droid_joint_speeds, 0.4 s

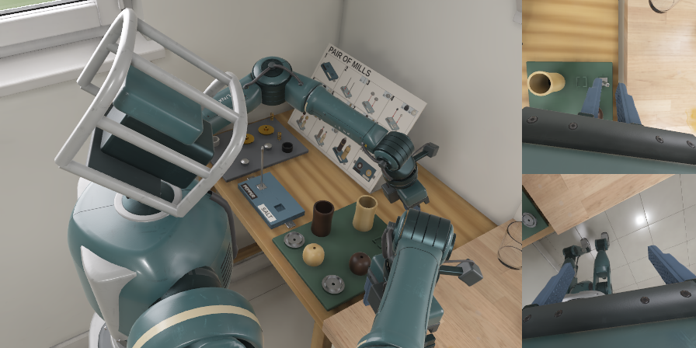R joints -14 130 35 122 -49 82 -133, 333 -250 325, 0 0 -100, 0 -100 0, 110. L joints 105 19 -109 81 -96 67 65, 600 67 196, 42 -1 -91, -1 -100 0, 22. Torso joints 449. Base. Camera 15 -558 977, 25 71 -66, 95 -32 2

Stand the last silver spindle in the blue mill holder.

[0.00, 0.00, 0.00, 0.00, 0.00, 0.00, 0.00, 0.00, -0.02, -0.01, -0.02, 0.00, -0.03, -0.02, -0.01, 0.80, 0.000, 0.000, 0.000, 0.000]
